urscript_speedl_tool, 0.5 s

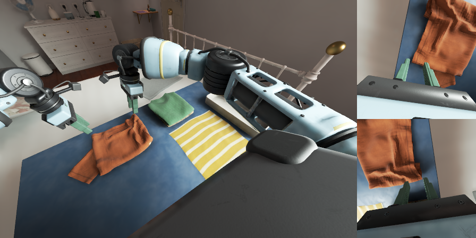R -200 361 384, -15 97 -18, -61 5 79, 36. L -354 363 278, 20 97 9, 63 -6 -77, 36. Base. Head -31 49. Camera 1231, 0 75 66, 100 0 0

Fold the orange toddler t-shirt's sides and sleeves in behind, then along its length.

speedl(in_tool([0.003, 0.007, 0.005, 0.01, 0.00, 0.05]), a=5) # right
rq_move(171) # right
speedl(in_tool([0.001, -0.002, 0.006, -0.02, 0.02, 0.06]), a=5) # left
rq_move(173) # left
set_base([0.000, 0.000, 0.000])
set_head([0.00, 0.00])
